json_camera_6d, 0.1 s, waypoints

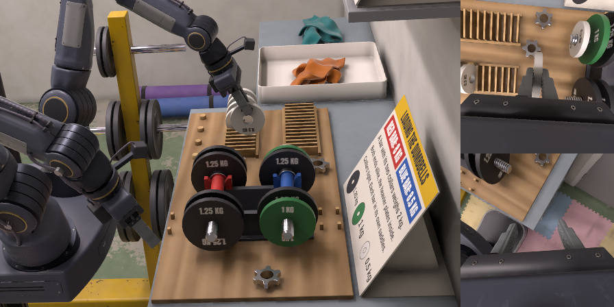R -160 139 1373, 44 64 63, 52 39 -76, 69. L 42 -113 1876, 49 77 41, -6 50 -86, 13. Base. Camera 1853, -7 -87 -49
{"right": {"position": [-0.160, 0.139, 1.373], "rotation": [0.733, -0.660, 0.167, 0.523, 0.389, -0.759], "gripper": 0.069}, "left": {"position": [0.042, -0.113, 1.876], "rotation": [0.867, -0.403, -0.292, -0.059, 0.499, -0.864], "gripper": 0.013}, "base": [0.000, 0.000, 0.000]}

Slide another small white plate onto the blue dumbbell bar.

{"right": {"position": [-0.160, 0.139, 1.372], "rotation": [0.731, -0.660, 0.175, 0.528, 0.384, -0.757], "gripper": 0.069}, "left": {"position": [0.058, -0.081, 1.753], "rotation": [0.865, -0.411, -0.286, -0.051, 0.496, -0.867], "gripper": 0.007}, "base": [0.001, 0.000, 0.000]}
